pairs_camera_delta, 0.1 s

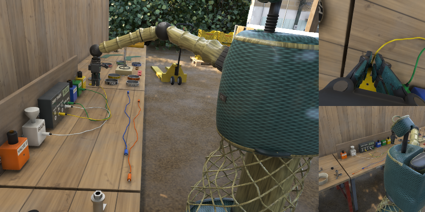R -456 -163 1695, -11 92 37, 4 37 -93, 12. Base. Camera 575, 9 -93 -37

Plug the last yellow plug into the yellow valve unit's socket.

position x=+0 y=+0 z=-1 grip=-12 | base forward=+0 left=+0 turn_left=+0.0
